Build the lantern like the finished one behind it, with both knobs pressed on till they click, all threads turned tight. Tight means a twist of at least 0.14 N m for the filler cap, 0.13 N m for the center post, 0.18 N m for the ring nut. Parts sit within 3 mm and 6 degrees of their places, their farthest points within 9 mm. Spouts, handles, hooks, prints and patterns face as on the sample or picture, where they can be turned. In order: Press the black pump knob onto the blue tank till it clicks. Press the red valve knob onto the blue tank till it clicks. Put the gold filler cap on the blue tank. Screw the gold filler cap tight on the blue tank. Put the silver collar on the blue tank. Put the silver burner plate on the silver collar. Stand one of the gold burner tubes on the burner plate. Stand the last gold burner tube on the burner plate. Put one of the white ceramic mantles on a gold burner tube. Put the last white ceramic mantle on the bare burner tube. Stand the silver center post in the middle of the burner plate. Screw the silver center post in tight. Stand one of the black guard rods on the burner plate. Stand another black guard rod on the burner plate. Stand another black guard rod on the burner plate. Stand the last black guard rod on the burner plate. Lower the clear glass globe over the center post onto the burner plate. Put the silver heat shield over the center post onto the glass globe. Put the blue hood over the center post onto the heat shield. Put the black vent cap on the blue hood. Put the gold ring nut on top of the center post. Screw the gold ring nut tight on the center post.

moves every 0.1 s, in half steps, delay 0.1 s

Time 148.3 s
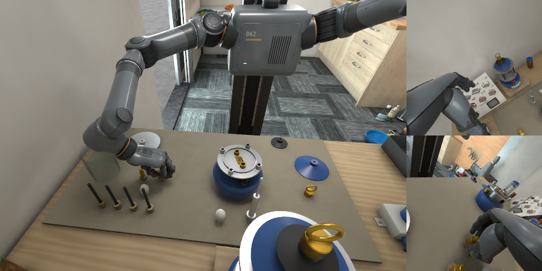C541 R462631352504600500600496506026t517528623i526570624m506570624r487540566e444561431 L581515330500600500508500600096t517513622i529394623m506393625r482393621e643514399

Rt499502500i500496500m500496500
Rt500502500i500496500m500496500
Ri500496500m500496500
Rt500503500i500496500m500496500
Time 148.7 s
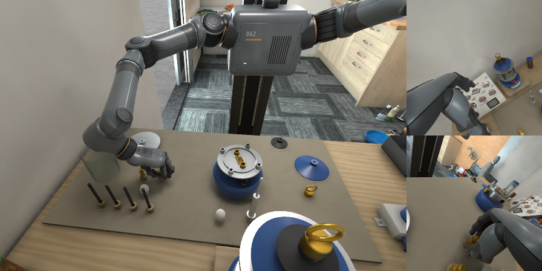C541 R462631352504600500600496506020t517529623i525565625m506566624r487540566e445561430 L581515330500600500508500600096t517513622i529394623m506393625r482393621e643514399

Ri500496500m500496500
Rt500502500i500496500m500496500
Rt500503500i500495500m500496500
Ri500495500m500496500
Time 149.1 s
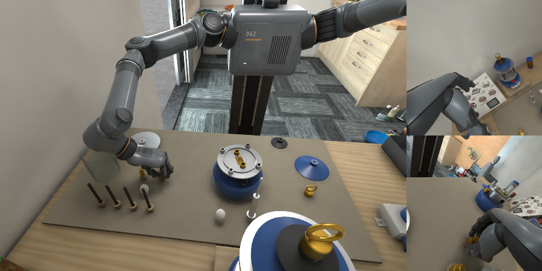C541 R462631352504600500600496506013t517531623i525561625m506561624r487540566e445561430 L581515330500600500508500600096t517513622i529394623m506393625r482393621e643514399

Rt500503500i500495500m500496500
Rt500498501i500500499m500496501
Rt500498500i500501499m500496500
Ri500501500m500495500
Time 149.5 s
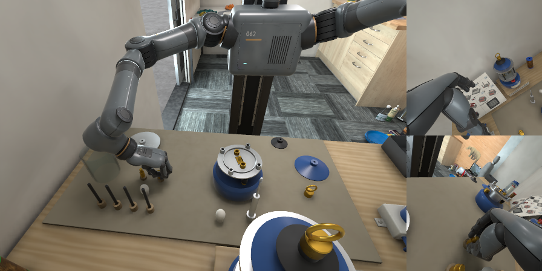C541 R462631352504600500600496506010t517531624i525558625m506556625r487540566e445561430 L581515330500600500508500600096t517513622i529394623m506393625r482393621e643514399

Rt500504499i500498500m500499499
Rt501509498i500496499m500498498r500500498
Rt501508499r500500497
Ri500496499
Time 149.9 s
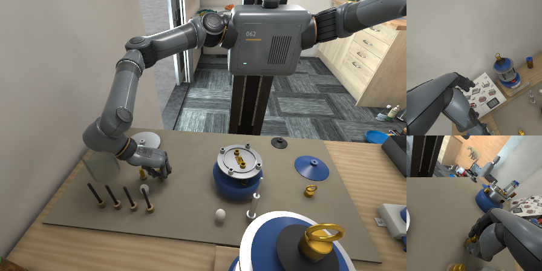C541 R462631352504600500600496506007t517533623i525559625m506554624r487540565e445561430 L581515330500600500508500600096t517513622i529394623m506393625r482393621e643514399

Rt501507498i500495498r500500497
Rt501508497i499494498m500498499r500500497
hold
Rt501508498i499493498r500500497
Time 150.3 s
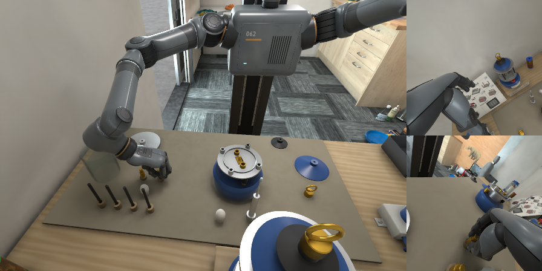C541 R462631352504600500600496506006t517534623i525559625m506553623r487540562e445561430 L581515330500600500508500600096t517513622i529394623m506393625r482393621e643514399

hold
Rt501509498m500497499r500501497
hold
Rr500501498
